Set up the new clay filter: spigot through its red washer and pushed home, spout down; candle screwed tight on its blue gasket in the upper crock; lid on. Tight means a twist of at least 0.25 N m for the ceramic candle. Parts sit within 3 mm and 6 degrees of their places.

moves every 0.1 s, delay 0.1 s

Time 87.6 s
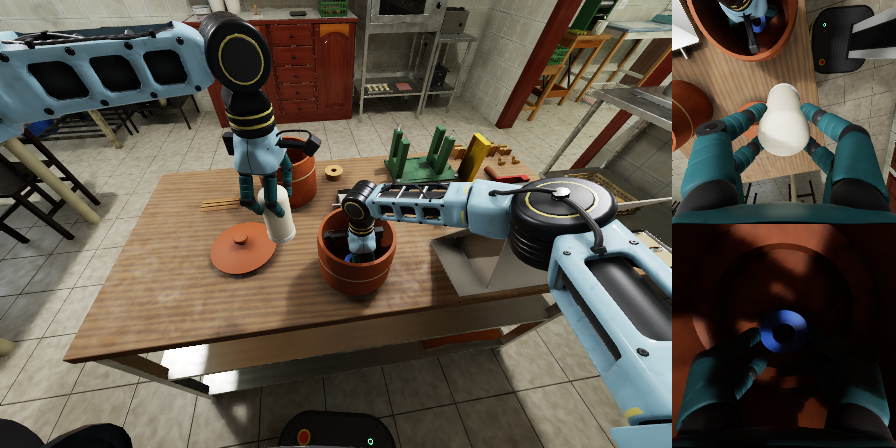C548 R517643344507600500492500600046t519469631i519531631m481529631r481472630e568556299 L472574330500600500487500401032t519524631i519476631m481477630r481523630e407521288

Li503541477m503540477r503462479
R501501499 Li503541477m503540477r503462479
Li503541477m503540477r503462479
Li503541477m503540477r503462479
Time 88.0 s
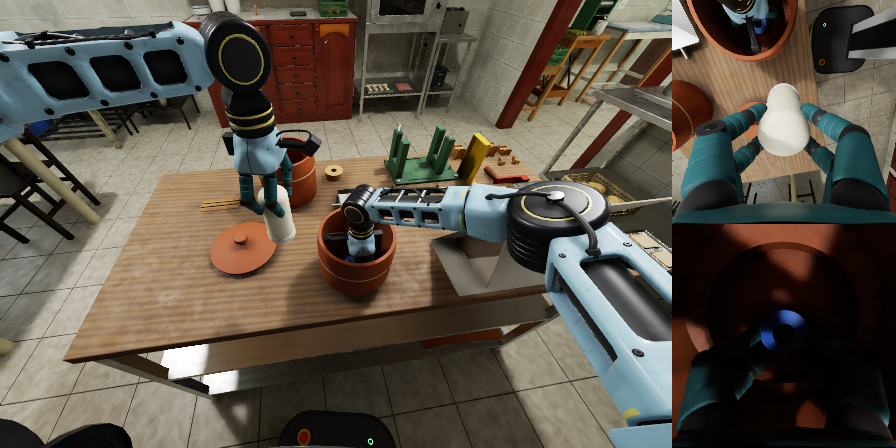C548 R517644344507600501492500600046t519469631i519531631m481529631r481472630e567558299 L472574330500600500487500401032t519524631i519476631m481477630r481523630e407521288

Li503541477m503540477r503462479
Li503541477m503540477r503462479
R501500499 Li503541477m503540477r503462479
R501501499 Li503541477m503540477r503462479
R502502498 Li503541477m503540477r503462479
R502502498 Li503541477m503540477r503462479
Li503541477m503540477r503462479
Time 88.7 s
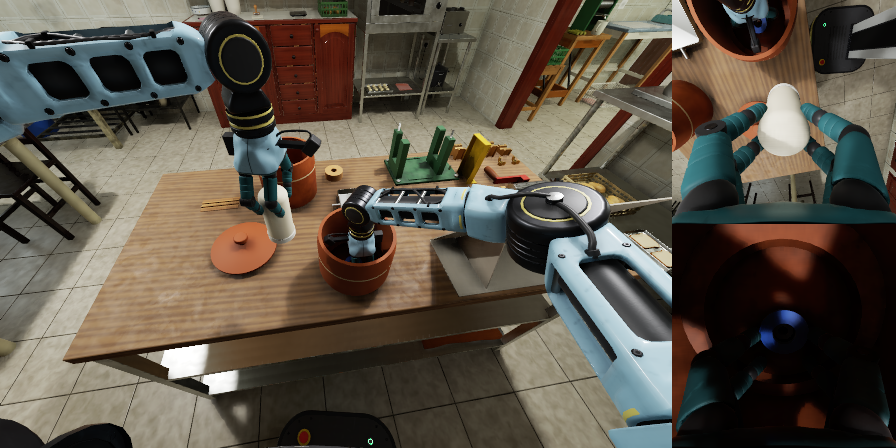C548 R517645344507600501492500600046t519469631i519531631m481529631r481472630e567558299 L472574330500600500487500401032t519524631i519476631m481477630r481523630e407521288

Li503541477m503540477r503462479
Li503541477m503540477r503462479
Li503541477m503540477r503462479
Li503541477m503540477r503462479
Li503541477m503540477r503462479
Rt500501500i500499500 Li503541477m503540477r503462479
Rt500501500i500499500 Li503541477m503540477r503462479
Rt500498500i500502500m500502500r500498500 Li503541477m503540477r503462479
Rt500496500i500504500m500504500r500496500 Li503541477m503540477r503462479
Li503541477m503540477r503462479
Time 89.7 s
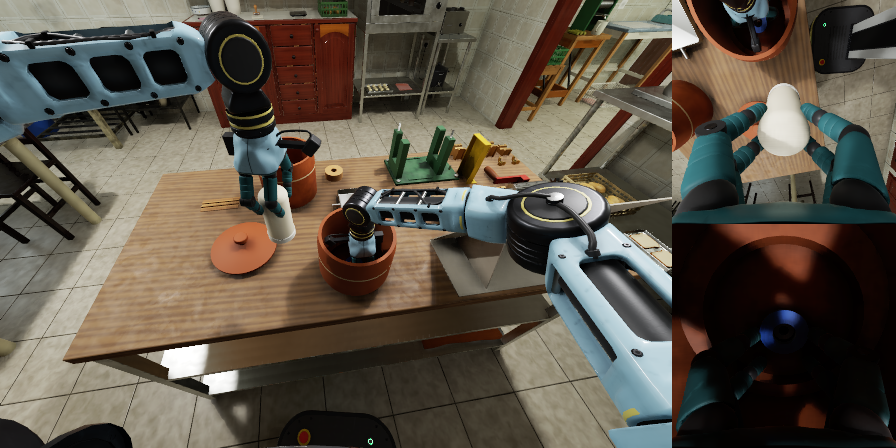C548 R517645344507600501492500600047t519469631i519532631m481529631r481472630e568558299 L472574330500600500487500401032t519524631i519476631m481477630r481523630e407521288

Rt500498500i500502500m500504500r500495500 Li503541477m503540477r503462479
Rm500503500 Li503541477m503540477r503462479
Li503541477m503540477r503462479
Li503541477m503540477r503462479
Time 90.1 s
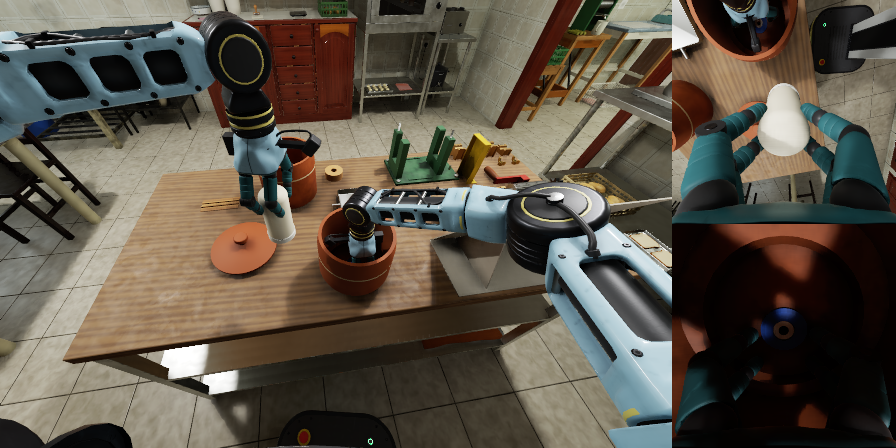C548 R517645344507600501492500600053t519466631i519535631m481534631r481467630e568558299 L472574330500600500487500401032t519524631i519476631m481477630r481523630e407521288

Rr500499501 Li503541477m503540477r503462479
Li503541477m503540477r503462479
Li503541477m503540477r503462479
Li503541477m503540477r503462479
Li503541477m503540477r503462479
Li503541477m503540477r503462479
R501491499 Li503541477m503540477r503462479
R501481498 Li503541477m503540477r503462479
R501464498 Li503541477m503540477r503462479
R500450498 Li503541477m503540477r503462479
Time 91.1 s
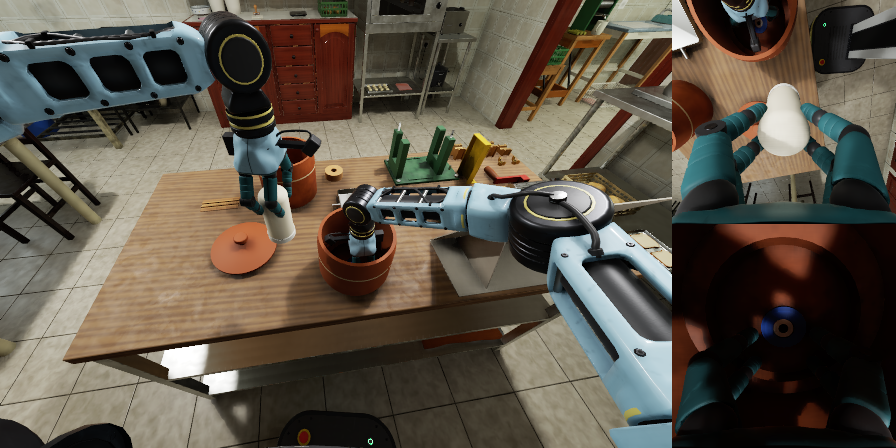C548 R517643344506600501492500600053t519466631i519535631m481534631r481466631e568557299 L472574330500600500487500401032t519524631i519476631m481477630r481523630e407521288

R500438499e509468498 Li503541477m503540477r503462479
R501432499e506465498 Li503541477m503540477r503462479
R501429499 Li503541477m503540477r503462479
R502429498499499500500t500505500i500495500m500495500r500505500 Li503541477m503540477r503462479
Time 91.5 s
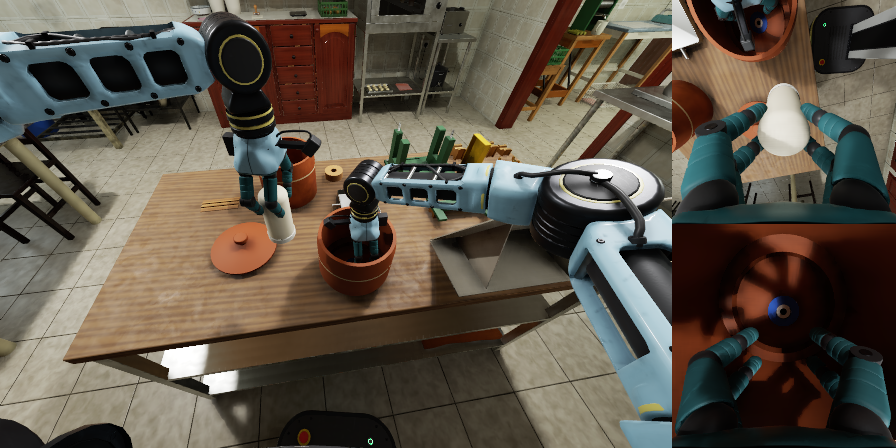C548 R517626344506600502492499600053t519466631i519535631m481534631r481466631e572548298 L472574330500600500487500401032t519524631i519476631m481477630r481523630e407521288

R507437495499494500500t500503500i500498500m500498500r500502500 Li503541477m503540477r503462479
R515448492499487501500t500504500i500493499m500493499r500507499 Li503541477m503540477r503462479
R521462489499481501500t500505500i500495500m500495500r500506500 Li503541477m503540477r503462479
R526473488499477502500i500495500m500495500e528488488 L502499499i503541477m503540477r503462479
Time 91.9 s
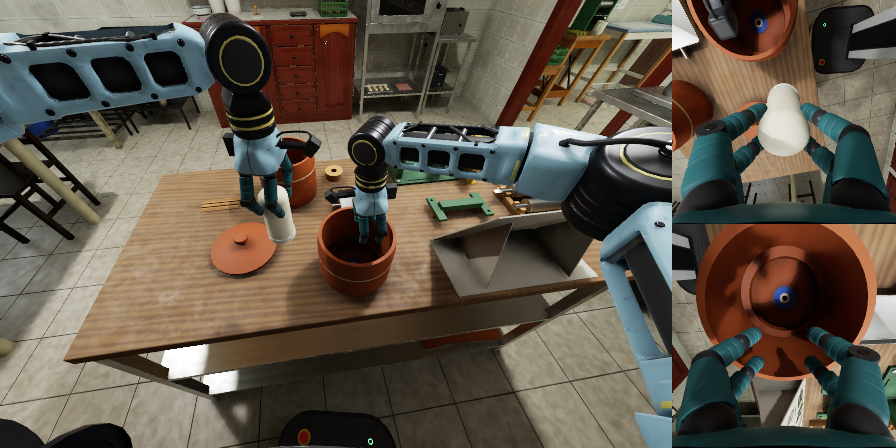C548 R519606343506600502487499599046t519469631i519532631m481531631r481469631e576539296 L472574330500600500487500401032t519524631i519476631m481477630r481523630e407521288

R527479487499476502500t500505500i500496500m500496500r500505500 L510500501i503541477m503540477r503462479
R527483487499475502500t500505500i500495500m500495500r500504500 L520501505i503541477m503540477r503462479
R527484487498475502500t500502500i500497500m500497500r500504499 L536503510i503541477m503540477r503462479
R528485488498475502500t500505499i500492499m500492499r500509498 L549505515i503541477m503540477r503462479
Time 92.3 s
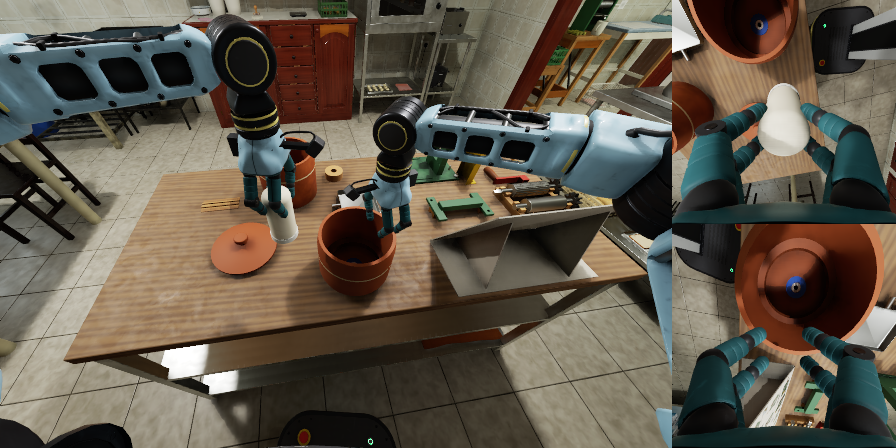C548 R527598339503600502462499592035t519475631i519526631m481526631r481475631e586536292 L474575331500600500487500401032t519524631i519476631m481477630r481523630e409521290

R528484488499475502500t500501500i500499500m500499500r500502500 L558507517i503541477m503540477r503462479e556502523
R528484487499475503500t500505499i500494499m500494499r500506499 L562508518i503541477m503540477r503462479e562504521
R527484486500476503500t500499501i500501501m500502501r500497501 L564509518i503541477m503540477r503462479e565507517
R527484486500476502500 L563508518i503541477m503540477r503462479e567511513
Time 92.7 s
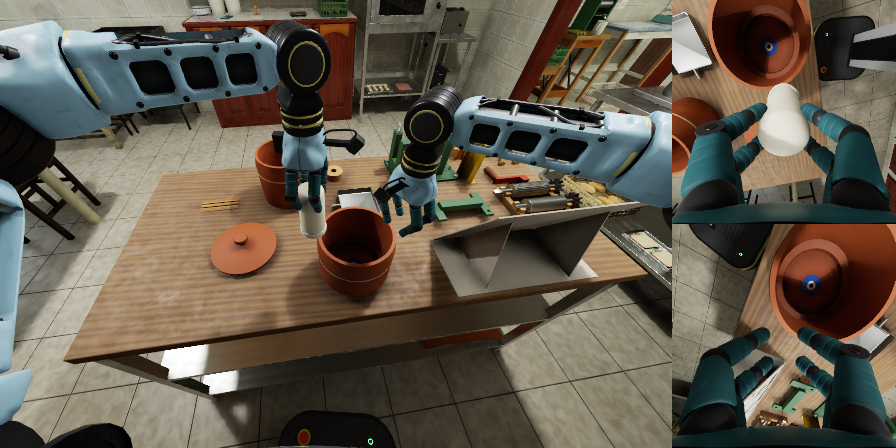C548 R535593336500600502438498578027t519478631i519522630m481521630r481480630e595535286 L490577336500600499488499401032t519524631i519476631m481477630r481523630e425521296

R526484487500476502500i500503501 L555507516i503541477m503540477r503462479
R526484487500475502500 L544505512502499499500i503541477m503540477r503462479
R525484487501475502500i500501500m500501500 L527503507i503541477m503540477r503462479
R525484487501475502500e520500480 L513501503i503541477m503540477r503462479
